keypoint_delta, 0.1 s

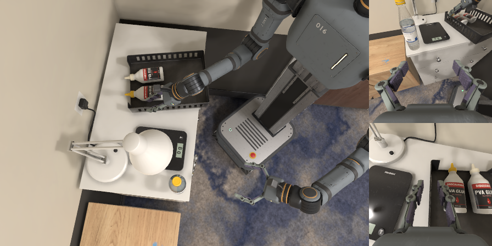R -138 1037 405, -74 67 -7, -10 0 100, 34. L 200 985 98, -82 46 33, 37 0 93, 102. Camera 2077, 0 95 30, 100 0 0

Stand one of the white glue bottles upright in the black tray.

R477470503527527505528526506 L500500500
